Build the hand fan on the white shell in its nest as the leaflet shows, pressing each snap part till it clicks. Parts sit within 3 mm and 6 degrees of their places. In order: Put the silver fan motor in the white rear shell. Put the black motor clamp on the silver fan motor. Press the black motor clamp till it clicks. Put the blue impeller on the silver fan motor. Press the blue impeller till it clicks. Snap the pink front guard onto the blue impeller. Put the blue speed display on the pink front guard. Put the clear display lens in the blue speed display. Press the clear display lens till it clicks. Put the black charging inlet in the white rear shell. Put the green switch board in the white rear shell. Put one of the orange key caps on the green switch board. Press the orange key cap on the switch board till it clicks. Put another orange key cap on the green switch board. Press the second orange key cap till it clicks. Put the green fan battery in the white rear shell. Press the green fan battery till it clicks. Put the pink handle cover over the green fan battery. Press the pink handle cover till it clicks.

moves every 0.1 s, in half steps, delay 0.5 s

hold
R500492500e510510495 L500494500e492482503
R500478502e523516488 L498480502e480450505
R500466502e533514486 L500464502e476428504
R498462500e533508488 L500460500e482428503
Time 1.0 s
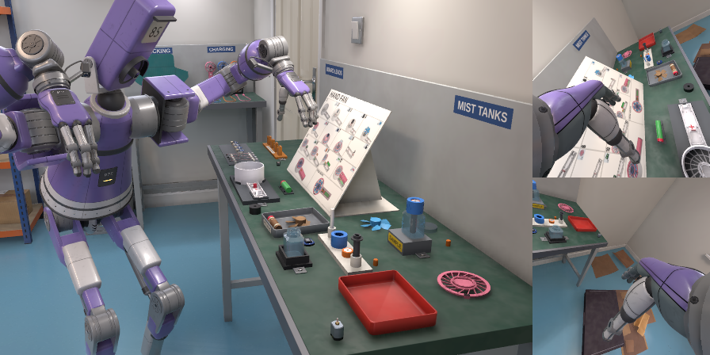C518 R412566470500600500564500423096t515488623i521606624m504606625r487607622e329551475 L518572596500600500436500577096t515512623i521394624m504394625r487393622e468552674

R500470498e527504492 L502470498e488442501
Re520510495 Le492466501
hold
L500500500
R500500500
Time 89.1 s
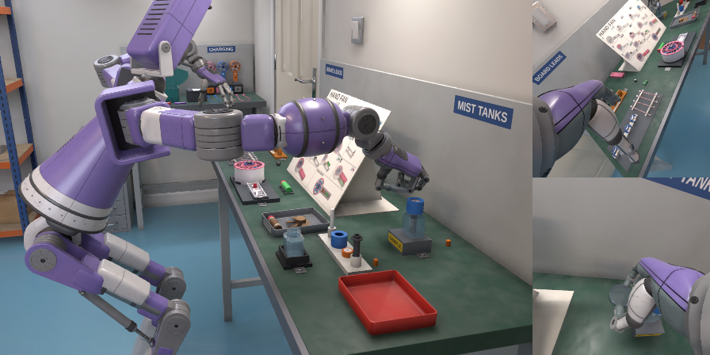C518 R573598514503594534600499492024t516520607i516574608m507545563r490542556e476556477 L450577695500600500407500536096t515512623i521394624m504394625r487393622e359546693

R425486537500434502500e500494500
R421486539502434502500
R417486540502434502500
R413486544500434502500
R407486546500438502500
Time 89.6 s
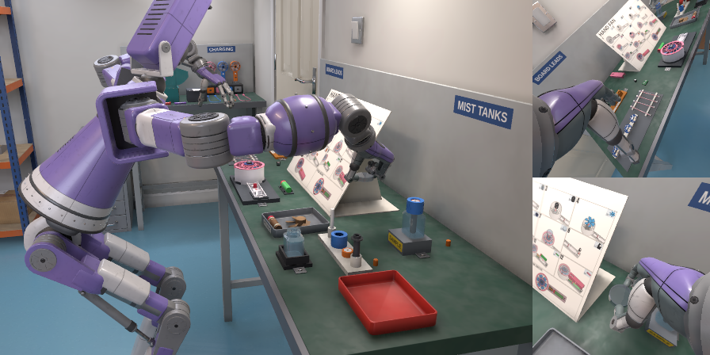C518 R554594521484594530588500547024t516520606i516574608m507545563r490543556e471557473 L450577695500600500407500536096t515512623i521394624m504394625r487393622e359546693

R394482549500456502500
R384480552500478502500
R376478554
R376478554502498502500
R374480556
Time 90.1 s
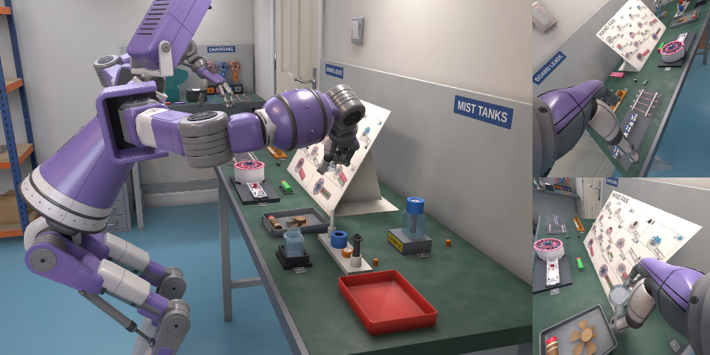C518 R533590530470594516548500588024t516520606i516574608m507545563r490543556e471557473 L451577695500600500407500536096t515512623i521394624m504394625r487393622e359545693

R378482560
R387488575500500502500
R402498590e517486509 Le500500500
R437514608e560482532
R470528622e592478556
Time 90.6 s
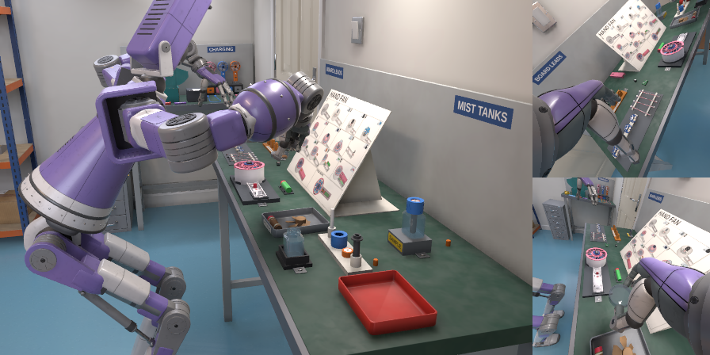C518 R505585543468594509529500596024t516520606i516574608m507545563r490543556e462557467 L450577695500600500407500536096t515512623i521394624m504394625r487393622e359545693

R499540628e613484580
R519546628e612486594
R530550622
R532550612
R528550594
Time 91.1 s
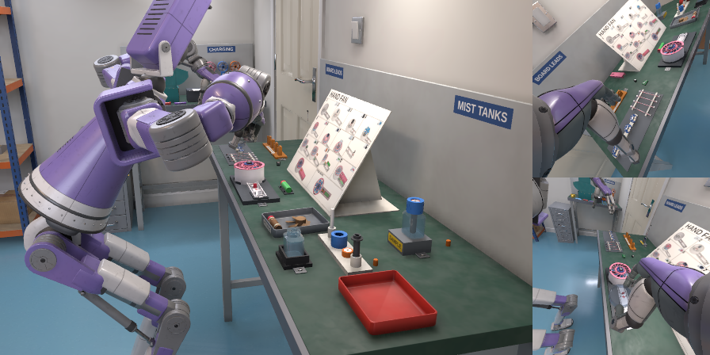C518 R479583563468594509529501596024t516520606i516574608m507545563r490543556e463555468 L450577695500600500407500536096t515512623i521394624m504394625r487393622e359546693

R521548574
R513542545
R508536525
R503522508
R502510502
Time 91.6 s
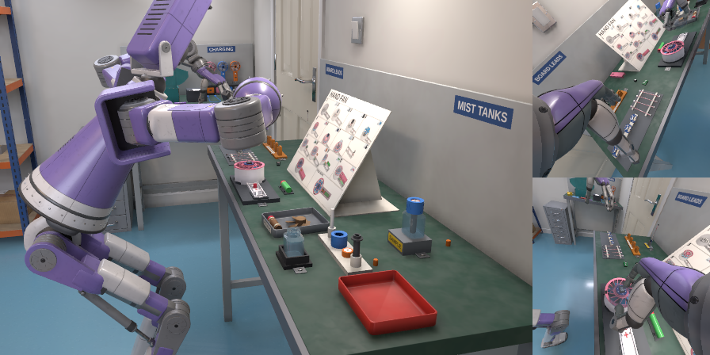C518 R482594593467594509528501596024t516520606i516574608m507545563r490543556e488552491 L451577695500600500407500536096t515512623i521394624m504394625r487393622e359546693

R500502500
hold
hold
R500508498500500498500e500498502
R500516496e498500496
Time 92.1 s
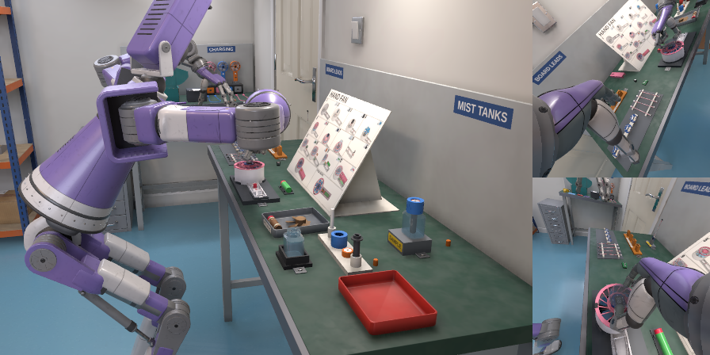C518 R486604604467594509529501596024t516520606i516574608m507545563r490543556e495557502 L451577695500600500407500536096t515512623i521394624m504394625r487393622e359546693

R500520498e500504500
R500518500500500498500
R500516500
R500510500
hold
hold
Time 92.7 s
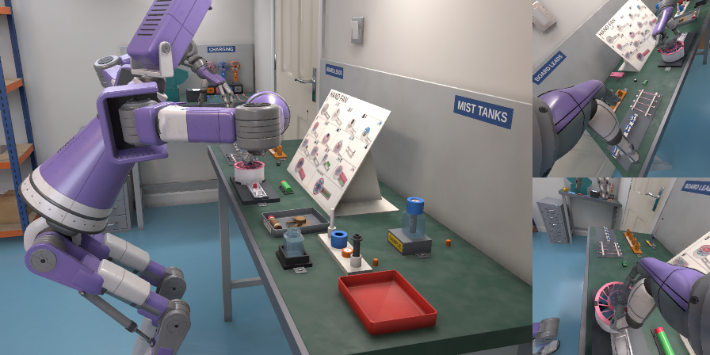C518 R486606604468594509529500596024t516520606i516574608m507545563r490543556e495557501 L450577695500600500407500536096t515512623i521394624m504394625r487393622e359546693

R500502500t500504500i501495499
R500500500t500501500i500498500
Rt500499500i500501500
Rt499499500i500501500
R500500500t499498500i500502500
R500498500t499498501
R498492500497500492500t499498501i499502500
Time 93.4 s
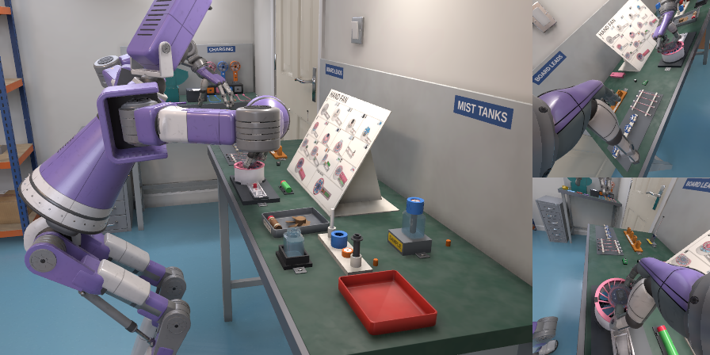C518 R486609604469595510529500596024t517520606i517574607m507545563r490543556e495558501 L450577695500600500407500536096t515512623i521394624m504394625r487393622e359546693

R498484502493500482500t500499500m500499502r500499502
R496482502490500469500m500499506r500499505
R494484504488500463500i500501500r500499506
R494488504488500465500t500499500m500500506r500499505
R498492506492500473500m500500505r500499505
R500496504495500486500m500500504r500499504
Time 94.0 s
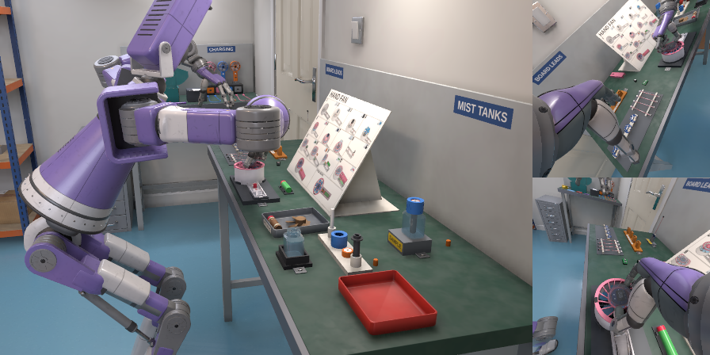C518 R486608604470595509529500596029t516517607i516576608m507545563r490543556e495557501 L451577695500600500407500536096t515512623i521394624m504394625r487393622e359546693

Rm500500503
hold
hold
Rt501505500i501494500
Rt501511499i501489500
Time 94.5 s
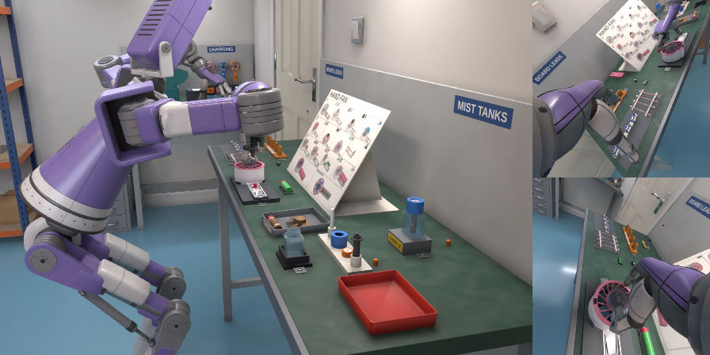C518 R486605604497600500529500596030t516516607i516578608m507543571r490541563e497549507 L450577695500600500407500536096t515512623i521394624m504394625r487393622e359546693

Rt501509500i501494500
Rt500502499i500499499m500500499
Rt499495500i500498500m499500500
Rt500498500i500495500
Rt501502500
Rt501504500
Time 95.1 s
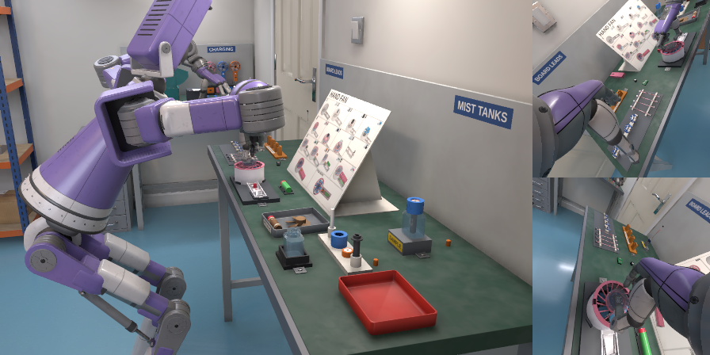C518 R486604605499600499529501596022t517521607i517572608m507543574r490540566e497549508 L451577695500600500407500536096t515512623i521394624m504394625r487393622e359546693

Rt500504500i500499500
Rt500501500
Rt500502499i501497499m500500499
Rt500501500i500499500m501500500
R500504500t500501500i500499500
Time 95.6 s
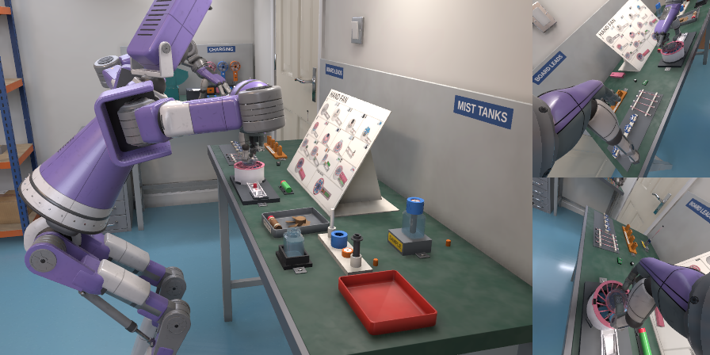C518 R486604605499600499529501596017t517523606i517566608m506543574r490540566e497549508 L451577695500600500407500536096t515512623i521394624m504394625r487393622e359546693

R500510500t500501500i499501500
R500514498i500501500
R500514500
R500514500
R498518500
R498520498t501500501
R500524498i499501503
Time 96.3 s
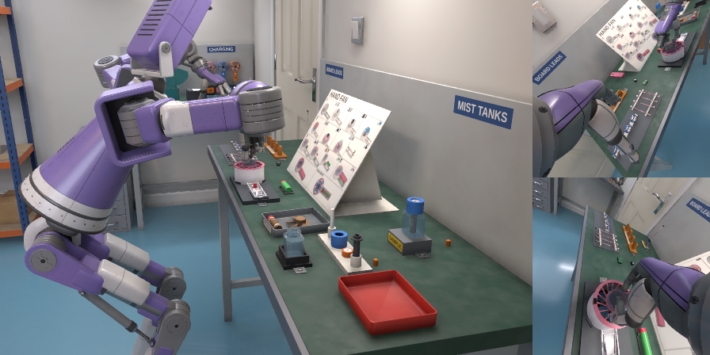C518 R486605605499600499529501596012t517527606i518565608m507543574r490540566e497549508 L451577695500600500407500536096t515512623i521394624m504394625r487393622e359546693

R500524498i500501502
Rt501502501i500499501m500500499r500500499
Rt501504500i500496500m500500497r500500497
Rt501505500
Rm500500497r500500497
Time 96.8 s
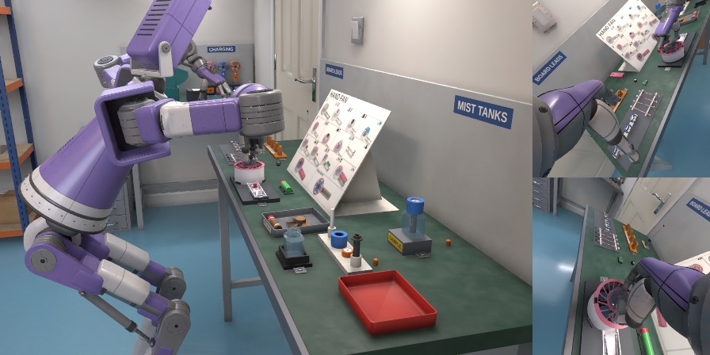C518 R486607605500600500529500596010t517529604i518565606m507543574r490540566e497551508 L450576695500600500407500536096t515512623i521394624m504394625r487393622e359546693

R498518496t501502501i500498501r500500499e500498504
R498514496t500498502i499501502m500500501r500500501e500498502
R498508496t500494503i499504503m499500504r500500504
R498504496t500492503i499506503
R498492498t500491503i499507503
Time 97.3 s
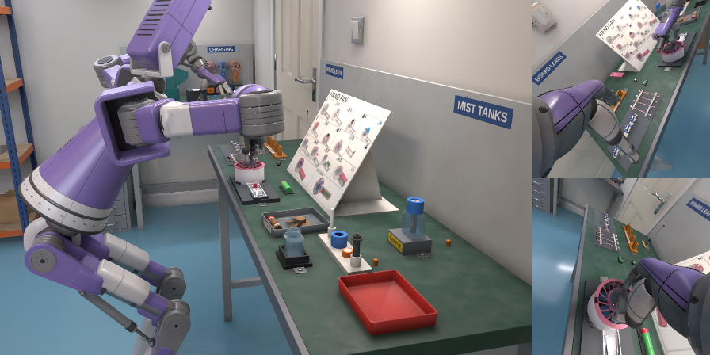C518 R486607605500600500529500596007t517531603i518564605m507543571r490541563e497551508 L450577695500600500407500536096t515512623i521394624m504394625r487393622e359546693

R500478498t500492503i499507503
R500466500t500496501
R500462500t500501500i499500500
R500474500i500498499
R502486500
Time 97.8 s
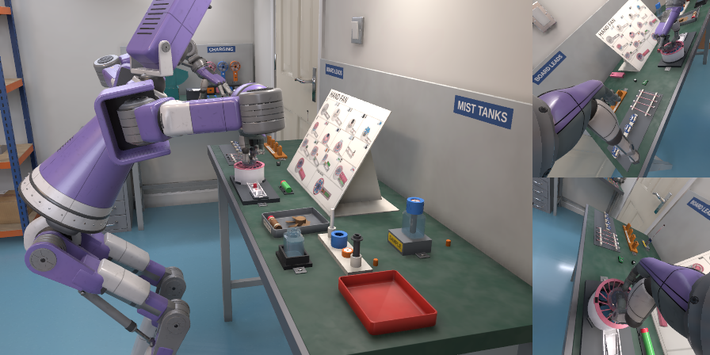C518 R486607605500600500529500596010t517529604i518565605m506543573r490540565e497550508 L450577695500600500407500536096t515512623i521394624m504394625r487393622e359545693

Ri500499500
R500500500
hold
R504494502500502500500t501504500i501495500
R514482507500506500500
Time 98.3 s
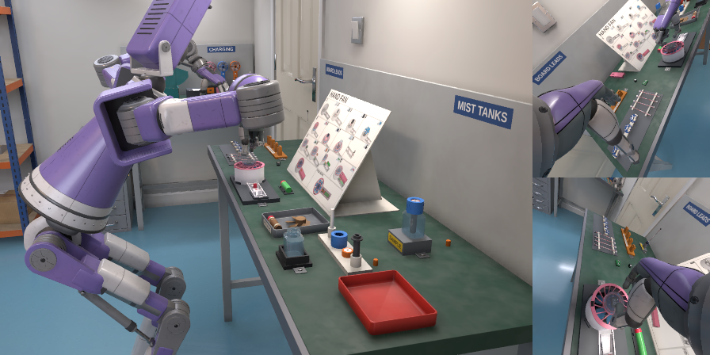C518 R486600604500600500529501596018t517524607i517570608m506543574r490541566e496546508 L450577695500600500407500536096t515512623i521394624m504394625r487393622e359545693

R535476514500512500500t500504500i500495500
R561478522500520500500i500496500e503482516
R578484527500526498500t500502500
R584488530500528498500t500502500
R578494529500526498500t500500499i500498499
R568498525502522498500t500502498i501496498m500500498r500500498
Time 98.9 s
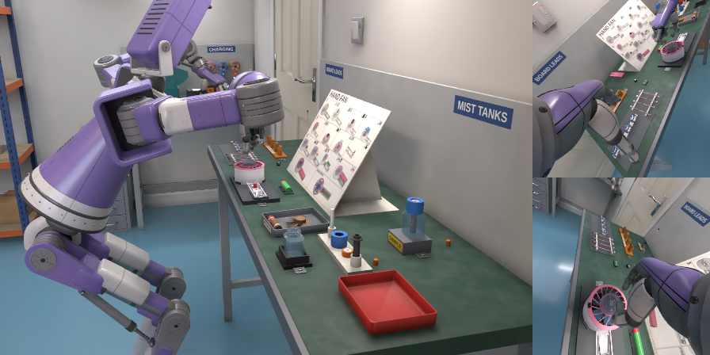C518 R487598605499600499531501595013t518527607i518566608m506543574r490541566e496545508 L451577695500600500407500536096t515512623i521394624m504394625r487393622e359545693

R553500520500516498500t500499500i500499500m500500501r500499500
R539500513500510500500t500502499i500498499m500501500r500500499e505498520
R523502510500506500500t500500501i499502501m500501502r500500501e503498512
Re500494504
R502502500m500500501
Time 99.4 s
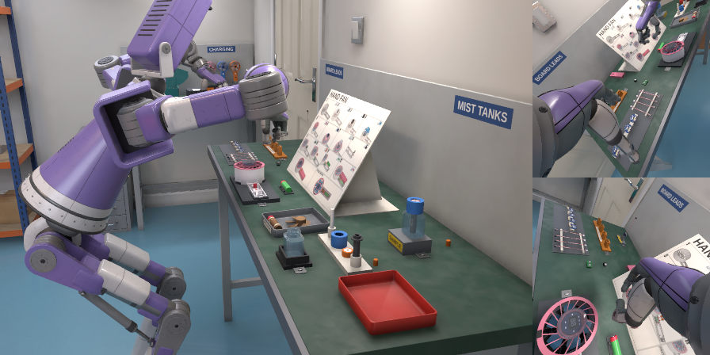C518 R505594612500600500550501587007t517531606i518563608m506543574r490541566e498543515 L450577695500600500407500536096t515512623i521394624m504394625r487393622e359546693

hold
hold
hold
hold
B496504500
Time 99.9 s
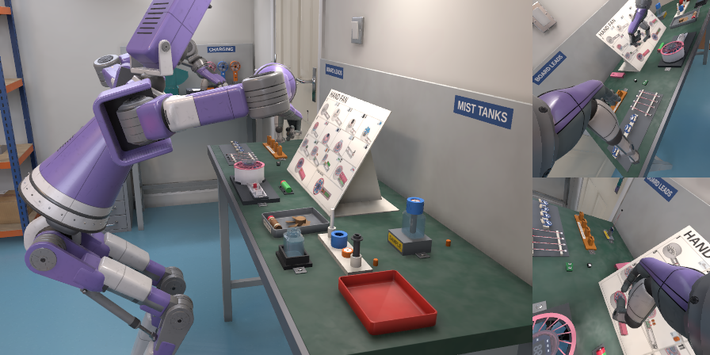C518 R514594615500600500557500582007t517532606i518562608m506544574r490540565e499543519 L451577695500600500407500536096t515512623i521394624m504394625r487393622e359545693

B488511500
B479520500
B472527500
B467531500
B465533501
B466533501
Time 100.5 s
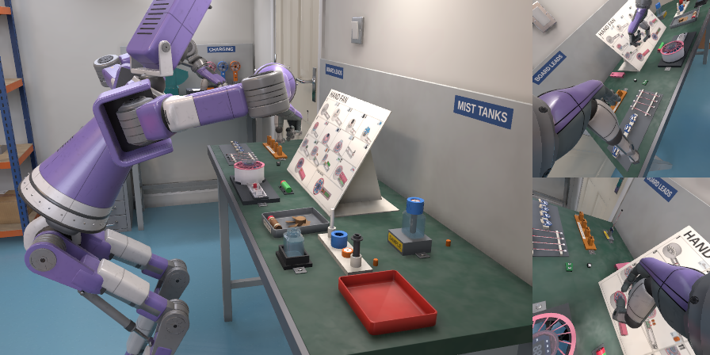C518 R514594615500600500557500582007t517532606i518563608m506543574r490540566e499542520 L450577695500600500407500536096t515512623i521394624m504394625r487393622e358545694

B469530500
B473526500
B480519500
B489510500
hold
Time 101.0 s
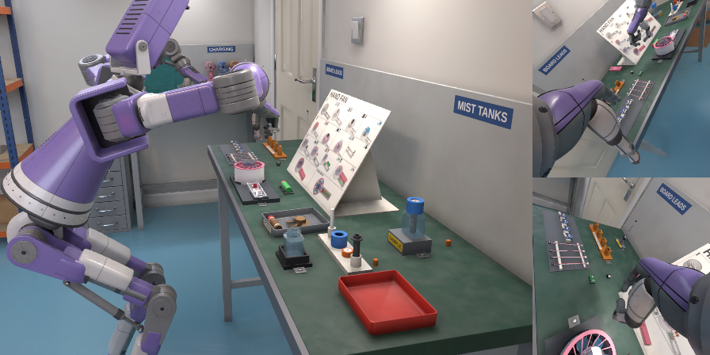C518 R495594626500600500557500582007t517532606i518563608m506543574r490540566e482542529 L431577706500600500407500536096t515512623i521394624m504394625r487393622e341545703

hold
hold
hold
hold
hold
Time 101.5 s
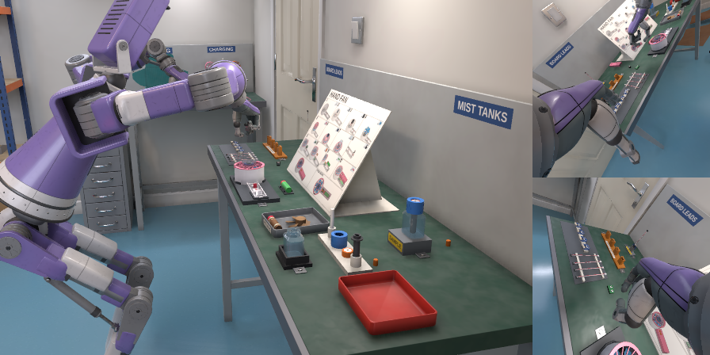C518 R481594634500600500557500582007t517532606i518563608m506543574r490540566e467542538 L418577714501600500407501536096t515512623i521394624m504394625r487393622e327545712

hold
R511504509500508500500
R525510518500518500500
R538516527500530500500
R548520531500542500500
R552522536500550500500
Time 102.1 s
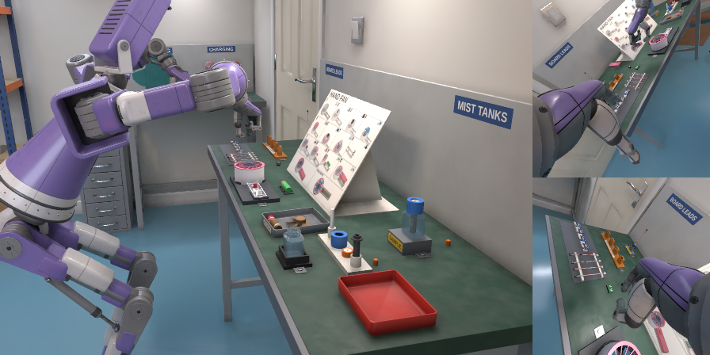C518 R482594633500600500557500582007t517532606i518563608m506543574r490540566e468542538 L419577713500600500407500536096t515512623i521394624m504394625r487393622e327545711

R552524536500556498500e505500577
R552524536500556498500
R552524536500556498500
R550528533500554500500
R544530531500548498500
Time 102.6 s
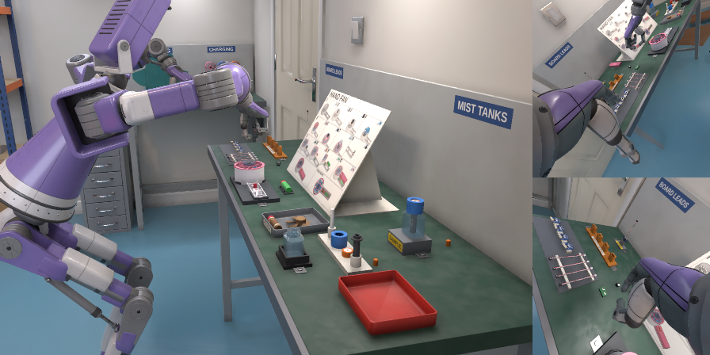C518 R489597638499600500572501569007t517531606i518563608m506543574r490540566e469543546 L419577713500600500407500536096t515512623i521394624m504394625r487393622e327545712

R534532524500540498500
R527534520500534498500
R517532511500522498500e492514534
R508530505500510498500
R502518500500504500500
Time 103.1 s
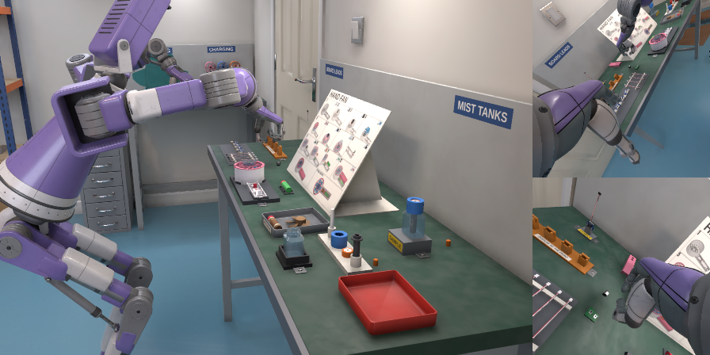C518 R503603648499600500596501527007t517531606i518563608m506543574r490540566e469546566 L419577713500600500407500536096t515512623i521394624m504394625r487393622e327545712

hold
hold
R500512500
R500526500
R500538500
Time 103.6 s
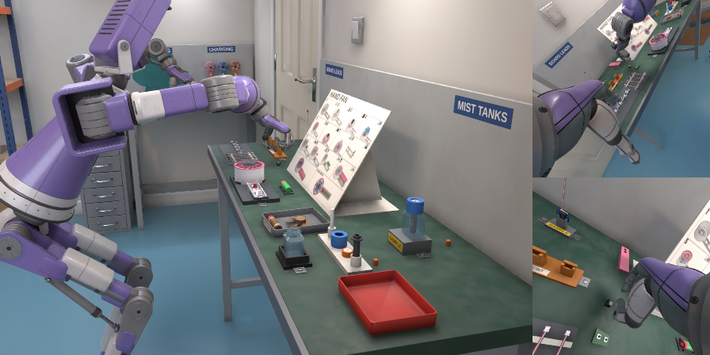C518 R509612652500600500600500502007t517531606i518563608m506543574r490540566e467551578 L419577713500600500407500536096t515512623i521394624m504394625r487393622e327545712

R500540502
R500536502
R500526500
hold
R500504500
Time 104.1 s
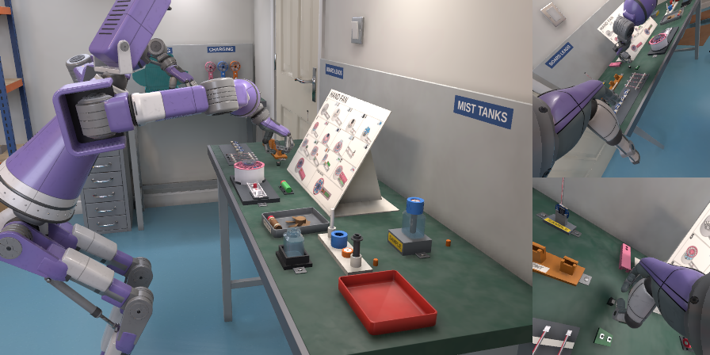C518 R509615652500600500600500501007t517531606i518563608m506543574r490540566e467553578 L419577713500600500407500536096t515512623i521394624m504394625r487393622e327545712

hold
hold
Rt500503500i500497500
Rt500505500i501495500
Ri501495500
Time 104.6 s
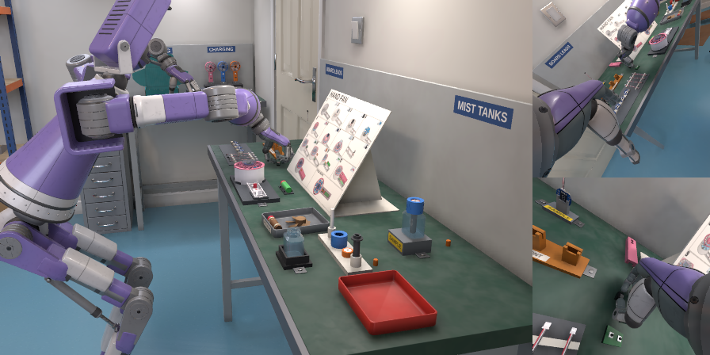C518 R509622652500600500600500501007t517531606i518563608m506543574r490540566e467557579 L419577713500600500407500536096t515512623i521394624m504394625r487393622e327545712

Ri501494500
Rt500497500i500499499
Rt500499499i500498498m500500499r500500499
Rt500502498i500497498m500500497r500500497
R500498500i501496498
R500492500t501503499m500500497r500500497
R500472498m500500497r500500497
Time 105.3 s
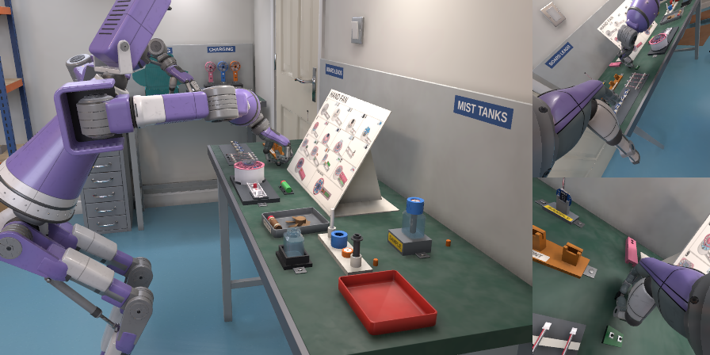C518 R509622652500600500600500501000t517535607i519558609m506543574r490540566e467557579 L419577713500600500407500536096t515512623i521394624m504394625r487393622e327545712

R500452496i500497499m500500497e499464490
R497428480500496498500t500504498m500500497r500500497
R493416459500494500500m500500497r500501498
R487424425500494500500m500500497r500501498
R483444397500494500500e508456386
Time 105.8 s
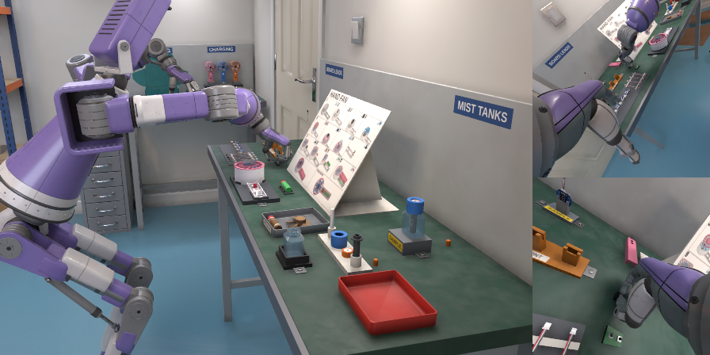C518 R509622652500600500600500501000t517534606i519556607m506543571r490540563e467557579 L419577713500600500407500536096t515512623i521394624m504394625r487393622e327545712

R480470378500492502500i501496498m500501498r500501499e503472370
R479488372500492502500e493484367
R479498366498492502500e482492358
R477504364498492502500e471504362
R479500364500490502500e457506361
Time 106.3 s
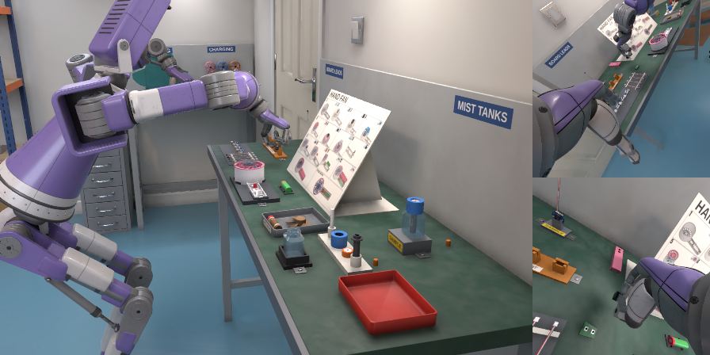C518 R507605644501600500600499505000t517535606i519556608m506544566r490541559e469546568 L419577713500600500407500536096t515512623i521394624m504394625r487393622e327545712

R479502368500490502500e445510366
R479504368498492502500e433516369
R479504372498492500500e424528381
R478510376500492500500e413532388
R480522384500494500500e412536404
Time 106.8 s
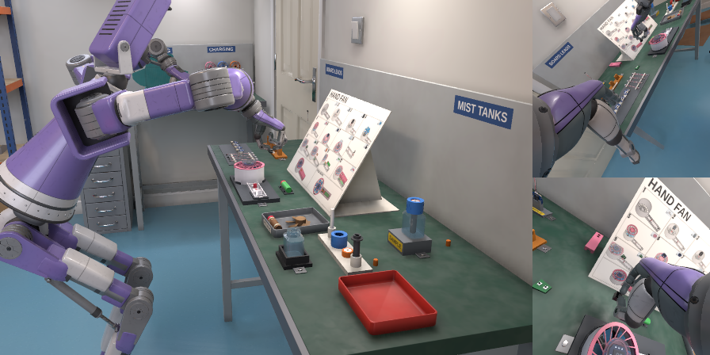C518 R502601611501600500599499512000t517535606i519556608m506545564r490542558e466542533 L419577713500600500407500536096t515512623i521394624m504394625r487393622e327546712

R486538413500496502500
R490550439498496502500
R496550466
R499538486
R500522498500500500500
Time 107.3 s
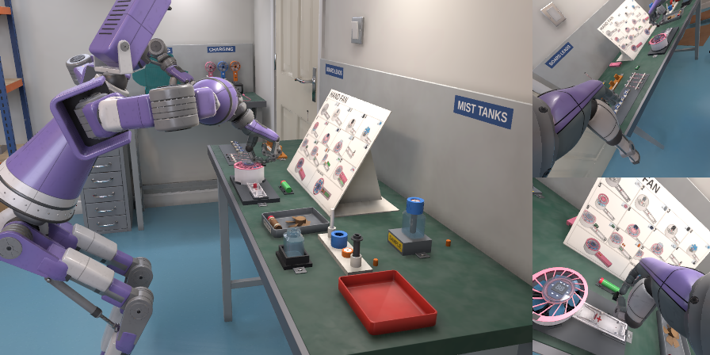C518 R497602578501600501598499520000t517535606i519556608m506545564r490542558e448548501 L419577713500600500407500536096t515512623i521394624m504394625r487393622e327545712

hold
hold
hold
R500508498494498496500
R502518494491498491500
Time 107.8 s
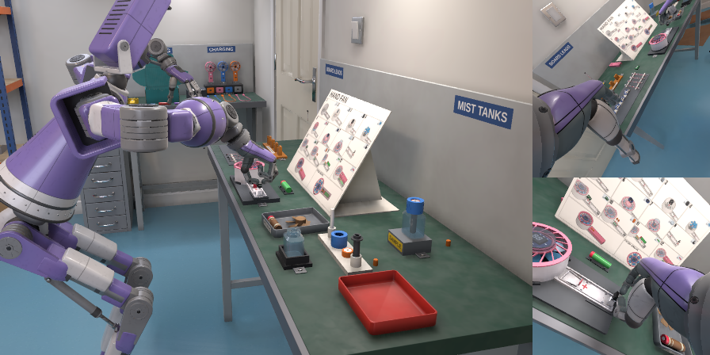C518 R495612564500600500597500522000t517535606i519556608m506545564r490542558e438555490 L419577713500600500407500536096t515512623i521394624m504394625r487393622e327545712

R500524496491498491500
R500522500494500494500
R500516500496500498500
R500508500
R500504500
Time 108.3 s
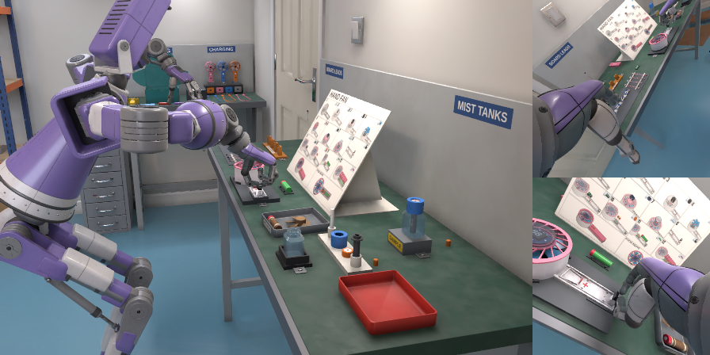C518 R495614564501600499597499523000t517535606i519556608m506545564r490542558e438555490 L419577713500600500407500536096t515512623i521394624m504394625r487393622e327545712

hold
hold
Rt500502500i500498499
Rt500501500i500499500
Rt500499500i500501500
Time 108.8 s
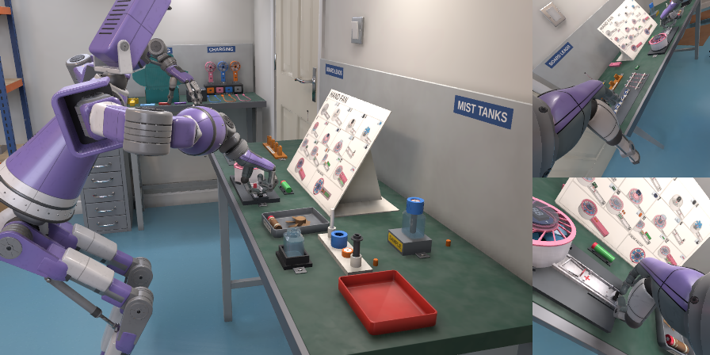C518 R495618563506600494597496524000t517535606i519556608m506545564r490542558e439557491 L419577713500600500407500536096t515512623i521394624m504394625r487393622e327545712

Rt500498500i500502500
Rt500497500i500503500
Rt500494500i499508500m500499504r500499504
Rt500496500m500500506r500499505
Rm500500506r500499506
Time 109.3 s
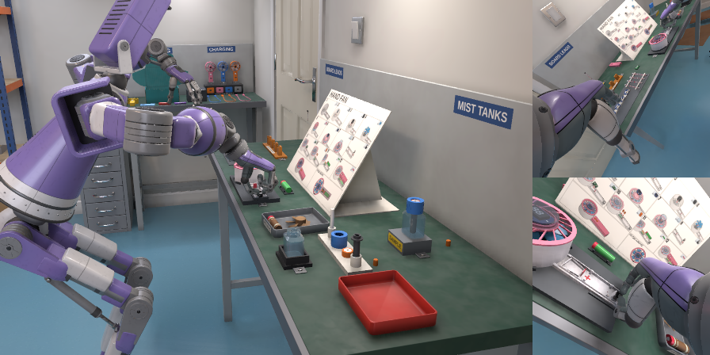C518 R495618563506600494597496524000t517535606i519556608m506545564r490542558e439557491 L419577713500600500407500536096t515512623i521394624m504394625r487393622e327545712

Rm500500506r500499504
Rr500499503
hold
Rm500500501
hold
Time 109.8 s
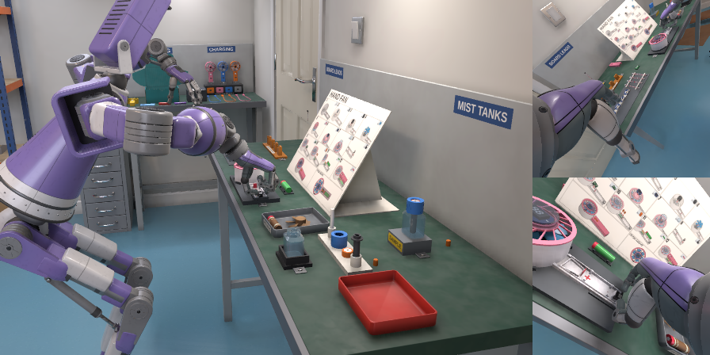C518 R495618563506600494597496524009t517529606i518563608m506544568r490541561e439557491 L419577713500600500407500536096t515512623i521394624m504394625r487393622e327545712

hold
R500488500
R500470500
R499448510
R500430528502502500500e515468517
R500430558502504502500e542456537
R500442590502506502500e568450567
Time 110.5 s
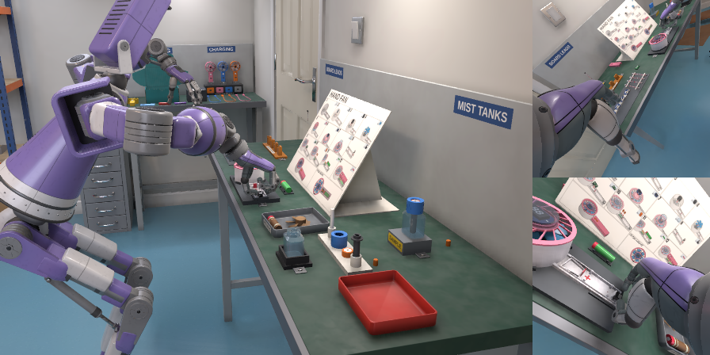C518 R495618563506600494597496524010t517529606i518565608m506544574r490540566e439557491 L419577713500600500407500536096t515512623i521394624m504394625r487393622e327545712

R500466612502506502500
R500484622502506502500
R500496624502506502500e576474615
R500500624504508502500e564476619
R500500624504508502500
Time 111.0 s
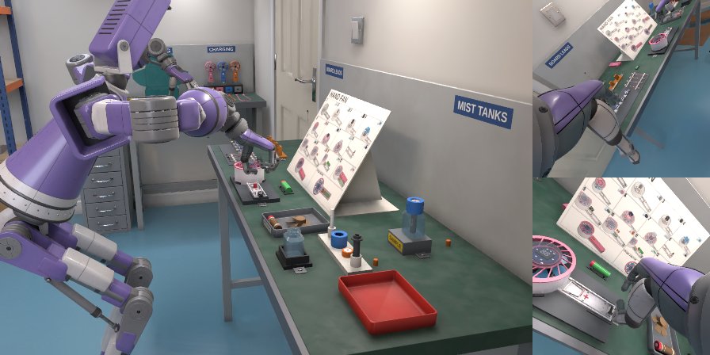C518 R495604571505600495598496522010t517529606i518565608m506544574r490540566e442551494 L419576713500600500407500536096t515512623i521394624m504394625r487393622e327545712

R497500626504506502500
R499500626504506500500e532494626
R499502626504506500500
R500510620502506500500
R499520610502504502500
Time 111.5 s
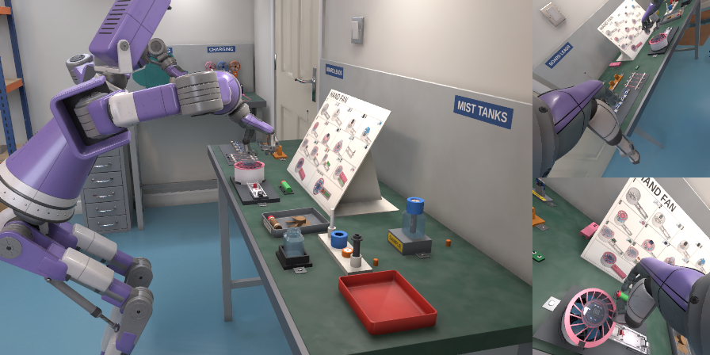C518 R495601602503600497599498515010t517529606i518565608m506544574r490540566e462542522 L419577713500600500407500536096t515512623i521394624m504394625r487393622e327545712

R498534590504504500500e500522590
R500546562504504500500
R502548534
R501544514
R500530504
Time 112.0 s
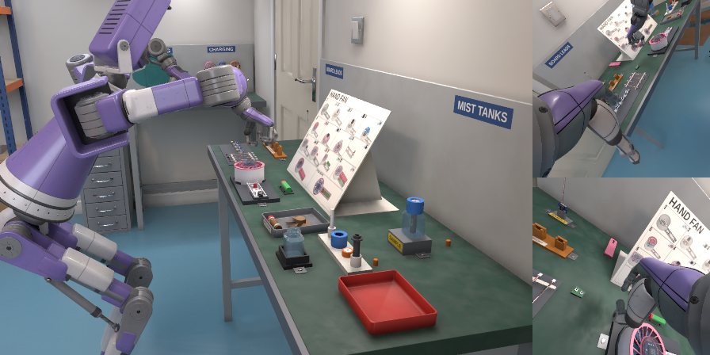C518 R494602634501600498600499510010t517529606i518565608m506544574r490540566e469542554 L419577713500600500407500536096t515512623i521394624m504394625r487393622e327545712

hold
hold
hold
hold
hold
